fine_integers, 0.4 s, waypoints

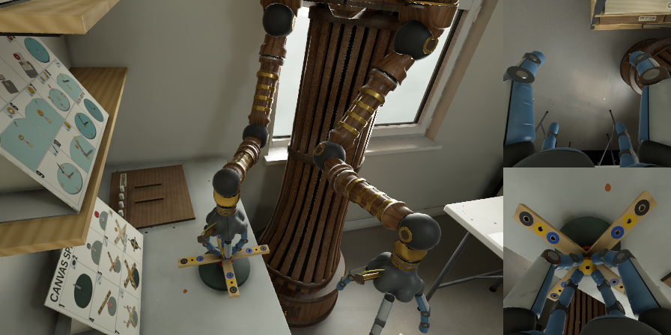R 655 -73 93, 0 0 -100, -76 -65 0, 28, tips 0 -23 178, 25 0 178, 0 25 178, -23 0 178. L 603 407 137, 0 0 -100, 0 -100 0, 195, tips 0 110 179, 110 0 179, 0 -110 179, -110 0 179. Base. Camera 1212 302 869, -74 -40 -55, -51 85 7
65496,-7305,9315,-28545,13038,23,2800,0,-2296,17819,2450,-28,17795,5,2464,17793,-2309,19,17831,60344,40701,13745,-31402,2,34,19540,0,10969,17886,10982,-1,17879,-1,-10982,17880,-10984,-1,17879,0,0,0

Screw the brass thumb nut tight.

65533,-7262,9346,-28859,12364,38,2898,0,-2400,17820,2550,-28,17795,-1,2566,17795,-2413,21,17832,60335,40714,13743,-31401,2,17,19540,0,10969,17886,10982,-1,17879,-1,-10982,17880,-10984,-1,17878,4,-6,-1
